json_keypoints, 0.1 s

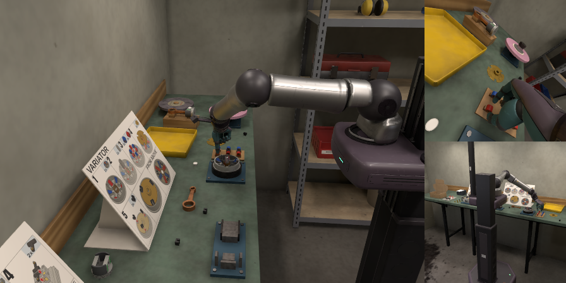R 530 -350 46, 0 0 -100, 0 -100 0, 12, tips 15 27 125, 15 66 125, 6 43 74, -10 40 67, -22 39 60. Base. Camera 443 925 709, 8 -89 -44, -100 -9 0
{"arm": {"points": [529.8, -350.1, 165.8, 529.9, -334.0, 45.8, 529.9, -366.5, 45.8], "thumb": [14.8, 27.1, 124.6], "index": [15.2, 65.8, 125.5], "middle": [6.3, 43.5, 74.2], "ring": [-9.7, 39.9, 66.5], "little": [-21.5, 39.1, 59.9]}, "base": [0.0, 0.0, 0.000]}

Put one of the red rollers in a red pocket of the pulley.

{"arm": {"points": [530.7, -349.8, 155.1, 531.0, -333.9, 35.1, 531.0, -366.5, 35.2], "index": [15.1, 65.9, 125.5], "middle": [6.2, 43.2, 74.6], "ring": [-9.8, 39.9, 66.8], "little": [-21.4, 39.1, 60.0]}}
